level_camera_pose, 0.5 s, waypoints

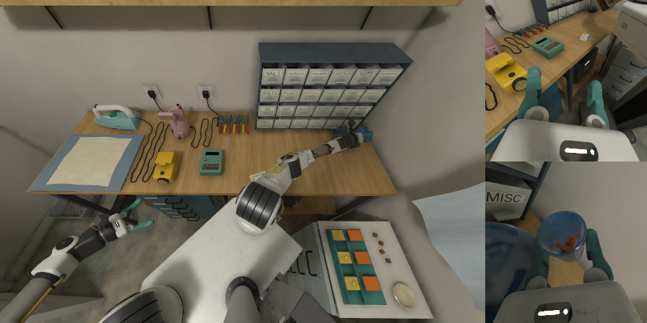R 629 636 574, 89 13 44, 36 -80 -48, 54. L -346 576 157, 73 26 64, 57 30 -77, 72. Camera 730, 0 84 54, 100 0 0
R657659393589513544536420452054 L413644289573526564557530423072

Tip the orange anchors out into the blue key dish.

R656659393589513544523405480050
